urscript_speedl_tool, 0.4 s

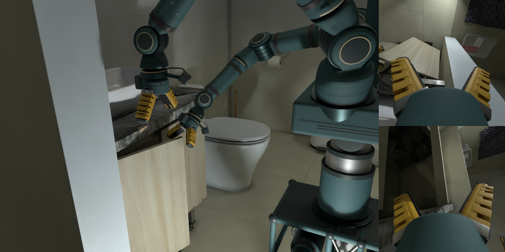R -68 506 1178, -55 71 -45, 64 0 -77, 87. L -97 270 818, 0 100 0, -51 0 -86, 87. Camera 1208, -2 35 94, 100 5 0

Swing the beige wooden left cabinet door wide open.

speedl(in_tool([-0.002, -0.001, 0.024, 0.00, 0.00, 0.00]), a=5) # right
rq_move(1) # right
speedl(in_tool([0.000, 0.000, 0.000, 0.00, 0.00, 0.00]), a=5) # left
rq_move(1) # left
